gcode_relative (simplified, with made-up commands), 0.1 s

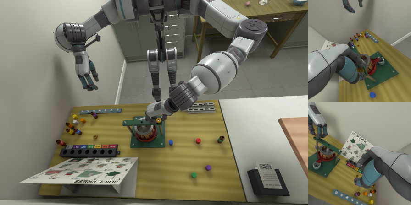R 538 -352 368, 3 0 -100, 100 0 3, 41, tips 21 27 153, 34 89 154, 9 88 155. L 711 -14 241, 1 -1 -100, 3 100 -1, 20, tips 25 -35 153, 34 -74 155, 8 -76 155. Base. Camera 1045 54 899, -55 -12 -82, -2 99 -13

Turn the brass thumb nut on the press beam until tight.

T1 G91 G1 X0.0 Y0.0 Z0.0 A0.0 B0.0 C0.0 S40.6
T2 G91 G1 X0.0 Y0.0 Z0.0 A0.1 B0.1 C4.4 S19.5
T2 M100 (thumb) -0.3 1.0 -0.5
T2 M100 (index) 0.5 -1.1 -0.2
